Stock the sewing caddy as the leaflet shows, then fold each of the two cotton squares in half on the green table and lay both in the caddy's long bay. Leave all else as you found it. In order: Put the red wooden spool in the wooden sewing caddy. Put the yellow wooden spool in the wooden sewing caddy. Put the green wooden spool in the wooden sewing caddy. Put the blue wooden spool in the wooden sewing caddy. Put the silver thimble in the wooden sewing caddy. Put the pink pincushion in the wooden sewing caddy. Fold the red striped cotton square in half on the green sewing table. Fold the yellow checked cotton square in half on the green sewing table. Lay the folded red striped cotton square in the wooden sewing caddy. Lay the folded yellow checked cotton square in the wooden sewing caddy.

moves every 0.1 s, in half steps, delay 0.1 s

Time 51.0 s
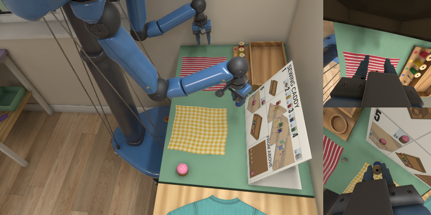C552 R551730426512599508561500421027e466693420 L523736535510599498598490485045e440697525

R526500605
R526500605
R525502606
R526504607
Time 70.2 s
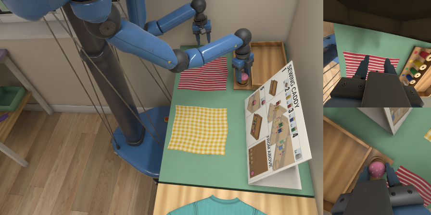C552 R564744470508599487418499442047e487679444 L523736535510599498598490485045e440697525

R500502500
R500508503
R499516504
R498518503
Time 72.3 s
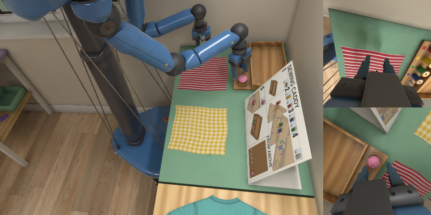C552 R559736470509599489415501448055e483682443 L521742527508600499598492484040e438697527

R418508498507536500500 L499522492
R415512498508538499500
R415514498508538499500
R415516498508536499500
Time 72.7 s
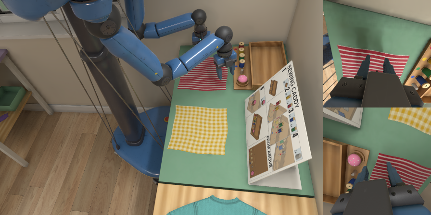C552 R541737470507599492404505473055e469691437 L521746525508600499599492485040e437696527

R414516500508534499500
R415518498508536499500
R418518498507536497500
R425520498506532499500
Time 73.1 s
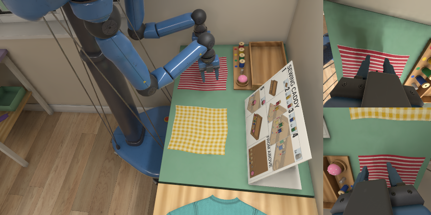C552 R524740470508600496400507497055e453696430 L521746525508600499599492485040e437696527

R448524500506522499500
R473526500503512500500
R488518499502504501500
hold
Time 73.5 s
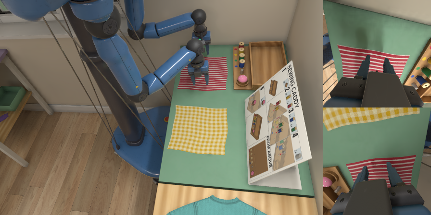C552 R512745469508600498402509515055e443698425 L521746525508600499599492485040e437696527

hold
hold
R500514500501500506485 L498514499501500506500
R502530501502500511500 L497530500502500511500
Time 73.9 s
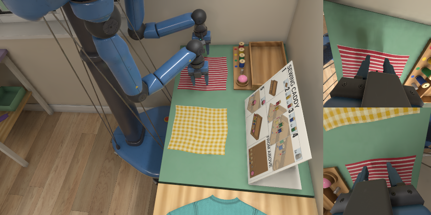C552 R512747470507600499401507515055e443698424 L521747525507600499599493485040e437696527

R503534502502500511500 L499536502502500511500
R503530502501500508500 L502532501503500507500
R500528500 L502526501500500503500
R498522499 L498522499
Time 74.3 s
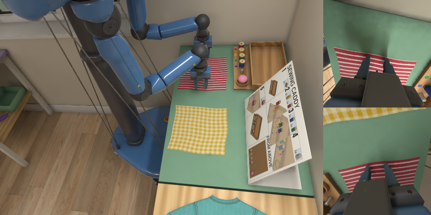C552 R513754470500600500401500515040e445697426 L521754526500600500599500485040e440697527

R498512499 L498512499
hold
hold
hold
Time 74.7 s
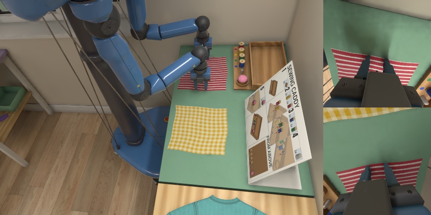C552 R512756470500600500401500515040e445697426 L521756526500600500599500485040e441697527

R500504500499500502490 L500504500500500500490
R503504500500500500490 L503504500500500500490
R503504500500500500490 L503504500500500500490
R503504500 L504504501
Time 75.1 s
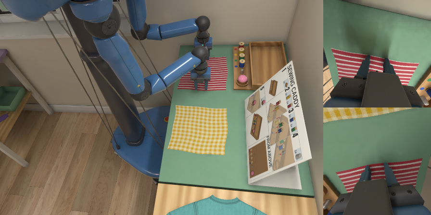C552 R512756470500600500401500515040e446697426 L521756525500600500599500485040e441697527

R506504499
R504504498500500500490 L503504500500500500490
R503504500500500500490 L503504500500500500490
R500504500500500500490 L503504500500500500490
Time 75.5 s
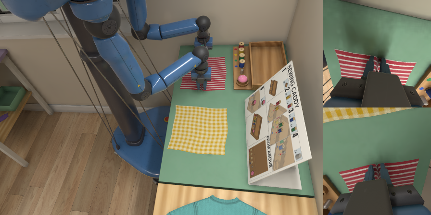C552 R513756470500600500401500516021e446697426 L521756525500600500599500485021e441697527

R500504500500500500490 L503504500500500500490
R500504500500498500494 L500504500500500500494
R500504500500498500495 L500504500500500500495
L500504500500500500495
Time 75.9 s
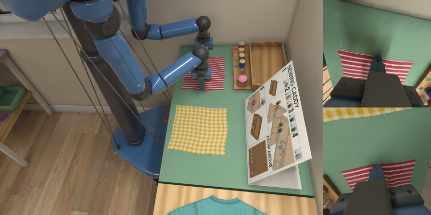C552 R513756470500600500401500515002e446697426 L522756525500600500599500485002e442697527

hold
hold
R504482498498500496500 L503484500498500496500
R510460497499500492500 L508460499499500492500
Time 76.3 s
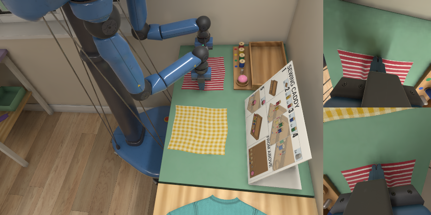C552 R513756470500600500401500515002e446697426 L522756525501600501599500485002e442697527

R518438498498500486500 L517438500498500486500
R524426497496500482500 L524424497497500483500
R531422498497500480500 L532420496497500480500
R538424498498500479500 L540424496498500479500
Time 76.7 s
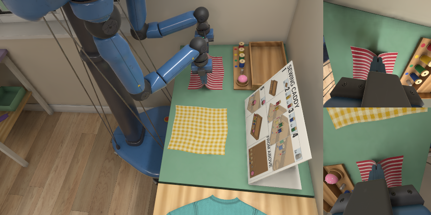C552 R517743469510599498402510515002e446697426 L525743525510599499598490485002e440697527

R544424497498500479500 L544426497497500480500
R544430497497500480500 L545432495497500480500
R534458497496500485500 L534458497497500483500
R518490498498502489500 L517490500498500489500
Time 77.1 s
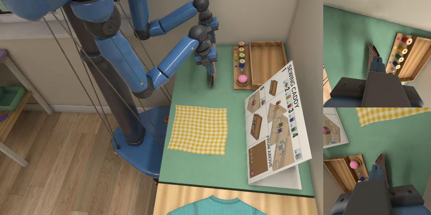C552 R526727468525597496404526514002e449697428 L534727524525597496596474485002e444698527

R497522500 L496522502
R478546504500500503500 L479544502500500503500
R464552506500500510500 L465552504501500508500
R457552506501500513500 L455552507503500512500
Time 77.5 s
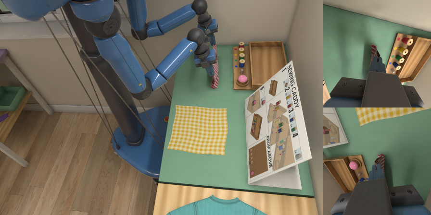C552 R525732469528596496405528515002e447697427 L534732524528596496595472485002e441697527

R453550508502500514500 L451550509502500514500
R448548507504500515500 L450548508501500516500
R448546507504500515500 L448546507502500514500
R448546507501500516500 L448546507504500515500
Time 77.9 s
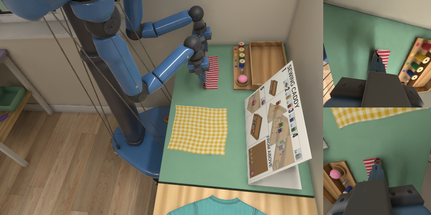C552 R514743470517598497403517515002e442698424 L523743526517598497597482485002e434696527

R451542507503500517500 L453542508503500517500
R457538506503500517500 L455538507503500517500
R462534505503500517500 L463534508503500517500
R469528505502500514500 L469528505502500514500
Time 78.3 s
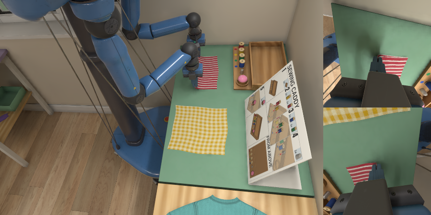C552 R504752472505600499401505515002e439698422 L512752528505600500599495485002e430695526

R483516503501500508500 L482516502501500508500
R494504501
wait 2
R500500500500500500520 L500500500500500500520
hold
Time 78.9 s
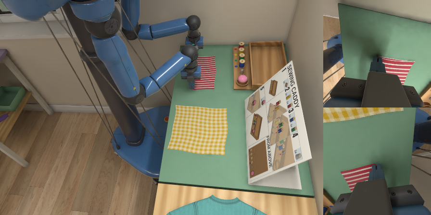C552 R501755472500600500401500515002e439698422 L509755528500600500599500485002e429695526

hold
hold
hold
hold
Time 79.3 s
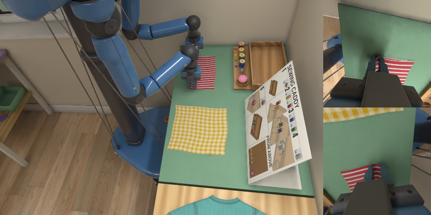C552 R501755472500600500401500516022e439698422 L509755528500600500599500485020e429695526

hold
hold
R500488500 L500488500
R498468499 L500468500
R498454482 L500454480
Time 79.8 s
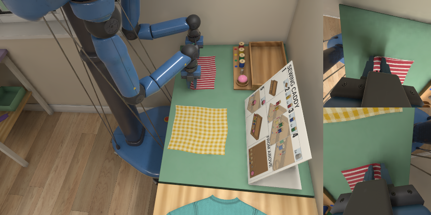C552 R501753472500600500401500516022e439698422 L509753528500600500599500485022e429695526

R498452452 L499450450498500499500
R499462423500500497500 L499460423500502497500
R497478404 L499478406
R496490396500502497500 L500490397498502499500
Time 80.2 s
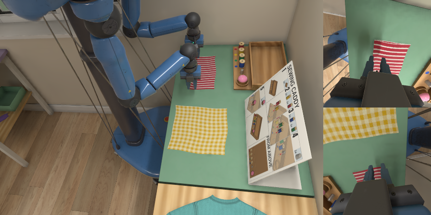C552 R501744463501600500401501516022e435698419 L509744519501600500599499484022e430695531

R496494396 L500494394
R496494396497502498500 L498496396498500499500
R497496394 L498496396498500496500
R497498394498500496500 L500498394498502496500
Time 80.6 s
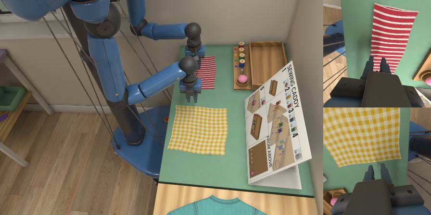C552 R499742437503600500401503517022e423697416 L509742493503600500599497483022e439697535

R497498394 L500498394
R497500394498502496500 L500498394498500499500
R498502393 L501500392497500498500
R498502393 L500502394497502498500
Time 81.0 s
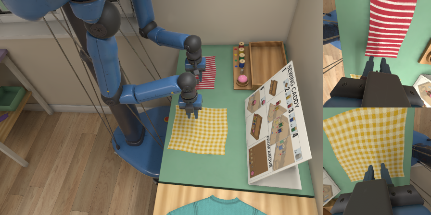C552 R499742417505600500402505518022e417696422 L508742473505600500598495482022e451698529

R497504394497500498500 L500504394
R497504397497502498500 L498504396500502497500
R499504398497502498500 L501502400
R498510417 L499508418498500499500
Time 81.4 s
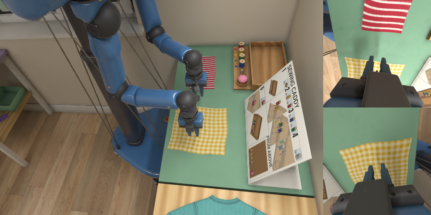C552 R498742391507600499402507519022e422697427 L508743447507600500598493481022e461697516

R498518447498500499500 L500518448
R500518473 L500520476498500499500
R500510490
R500502500
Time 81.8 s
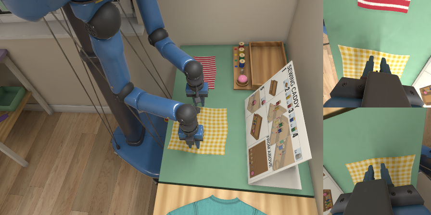C552 R498746381508600499402508519022e428697427 L508746436508600500598492481022e465695506

hold
L500500500
R501508498500500503518 L500508500500500503518
R501524498501500508500 L502524501500500510500
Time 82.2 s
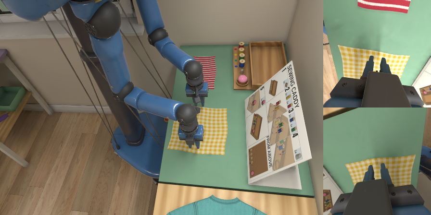C552 R498746381507600498402507519022e428697427 L508746436508600499598492481022e465695507

R502534501503500510500 L503532500499500512500
R502534501501500508500 L503532500501500508500
R500530500501500506500 L500530500501500506500
R500526500 L500526500
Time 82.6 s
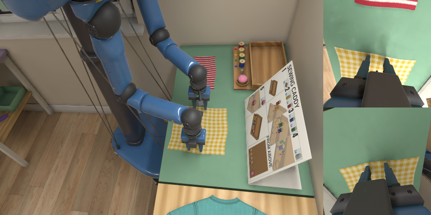C552 R498753381501600500402501519040e430698425 L508753436501600500598499481040e466694505

R500518500 L499518502
hold
R499504502
hold
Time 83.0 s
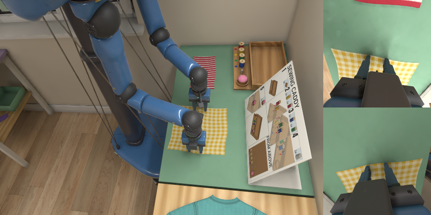C552 R498756381500600500402500519040e431698424 L508756436500600499598500481040e467694505

hold
R500504500500500500490 L500504500500500500490
R503504500500500500490 L502504501500500500490
R503504500500500500490 L503504500500500500490
R503504500
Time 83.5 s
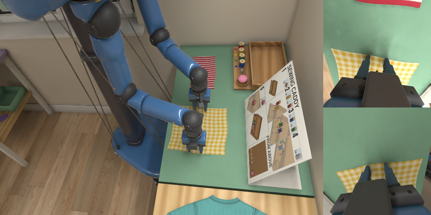C552 R498756381500600500402500519040e431698424 L508756437500600499598500481039e467694505

R506504499 L503504500500500500490
R504504501500500500490 L504504501500500500490
R503504500500500500490 L504504501500500500490
R501504498501500498490
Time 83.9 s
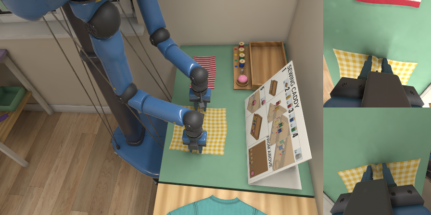C552 R499756381500600500402500519030e431698424 L509756436500600499598500481030e467694505

hold
R502504501500500500500 L500504500500500500490
R502504501500500500490 L500504500500500500490
R500504500500500500490 L500504500500500500495
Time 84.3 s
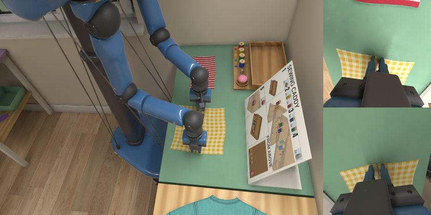C552 R499756381500600500402500519021e431698424 L509756436500600499598500481013e467694505

R500504500500500500494 L500504500500500500495
R500504500500500500495
R500504500500500500495
R502500501 L500502503
R507482505501500496500 L505484506501500496500
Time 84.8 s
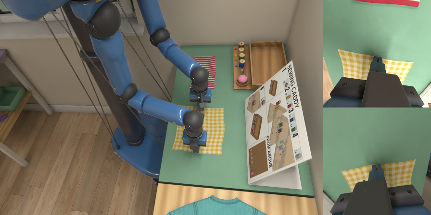C552 R499756381500600500402500519002e431698424 L509756436500600499598500481002e467694504

R513458509500500490500 L511460513500500490500
R519436518496500485500 L519436518496500485500
R527426527496498482500 L526426526496500482500
R536426533497498480500 L534426534497498480500
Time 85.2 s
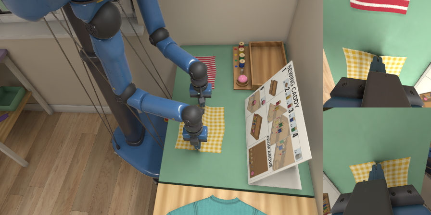C552 R501750382505600499402505519002e429698425 L511750438505600499598495481002e466695507

R545430537498498482500 L541428539498496482500
R548434539498498482500 L544432541498496482500
R549438538498498482500 L544438541498498482500
R545448540497496483500 L539452542497498483500
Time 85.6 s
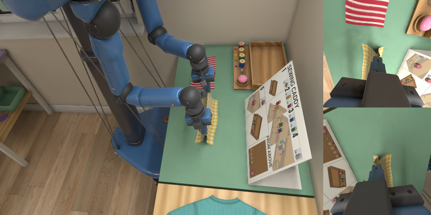C552 R511732391521598496404522517002e428698424 L520732447521598496596478484002e464696512

R536466538498496486500 L531470539498498486500
R511504525 L509506526500498493500
R487540511500500500500 L486540512502498501500
R468558504503500507500 L468556504501500508500
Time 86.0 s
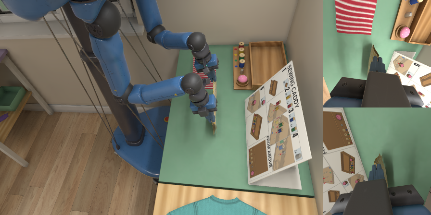C552 R518725399530595495406531514002e428698423 L526726455530595494594469485002e462697517

R457558506502500511500 L457556506502500511500
R451554507502500514500 L451552507502500514500
R447550509501500516500 L447552509503500517500
R444550509503500517500 L447550509503500517500
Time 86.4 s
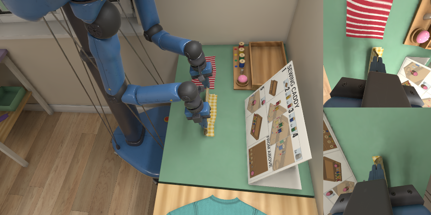C552 R509738400523597497404523515002e421696425 L518738456522597496596477485002e458698521

R447548509503500517500 L447548509502500514500
R450546508503500517500 L448544507501500516500
R453542508503500517500 L453542508503500517500
R459536505503500517500 L459536505503500517500
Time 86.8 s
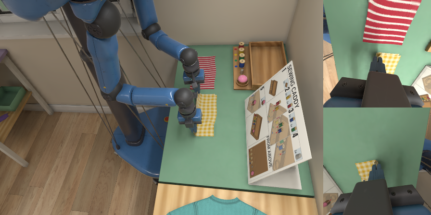C552 R499747402512599498402512515002e415695427 L507748458512599498598487485002e455698525

R468530504501500516500 L467530506501500516500
R480516503500500510500 L480516503500500510500
L494504501
L500500500
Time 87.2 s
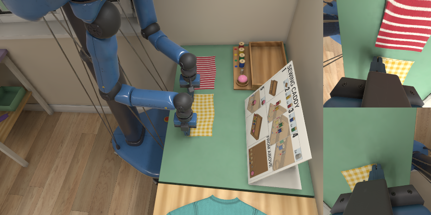C552 R490755403500600500401500515002e414695428 L499755459500600499599500485002e454698526

R500500500
R500500500500500500520 L500500500500500500520
hold
hold
hold
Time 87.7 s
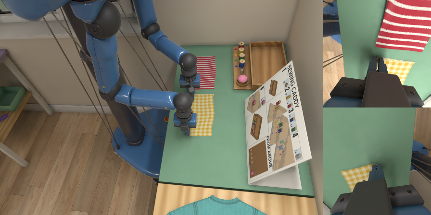C552 R490755403500600500401500515002e414695428 L499755459500600499599500485009e454698526

hold
hold
hold
hold
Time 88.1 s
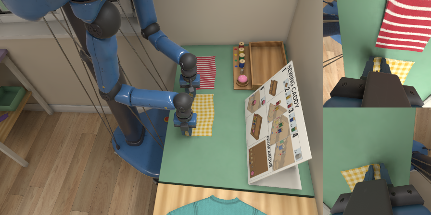C552 R490755403500600500401500515020e414695428 L499755459500600499599500485022e454698526

R500496500 L500496500
R500478500 L502478501
R500460507 L501458508
R504452535501500498500 L504452535
